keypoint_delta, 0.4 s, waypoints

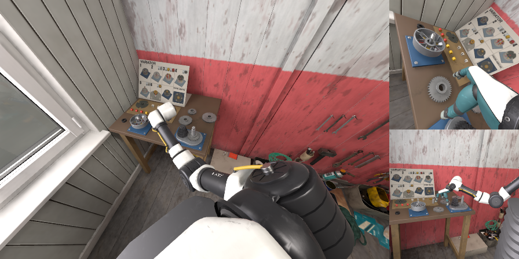R -181 597 558, 0 100 1, -40 -1 92, 95, tips 15 -9 124, 24 101 126, 6 103 126, -10 41 66, -21 39 59. Base. Head -36 48. Camera 1490, 1 75 66, 100 -1 0

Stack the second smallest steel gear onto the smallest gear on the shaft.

R479512506504501498495499504i500502500r500500500l500500499 B500500500
